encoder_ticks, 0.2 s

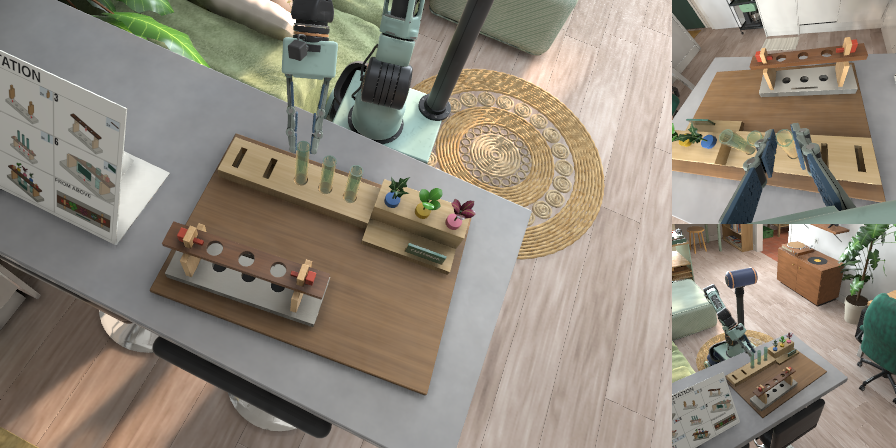R joints -8 -37 -30 124 10 56 -44, 352 -93 172, 64 22 -73, 32 -95 0, 26. Torso joints 177. Base. Camera 893 77 974, -45 -6 -89, -34 94 10
1957,1623,1707,3456,2167,2685,1552,26,177,0,0,2048

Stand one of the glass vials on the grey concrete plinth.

1957,1634,1719,3405,2170,2725,1569,22,177,0,0,2048
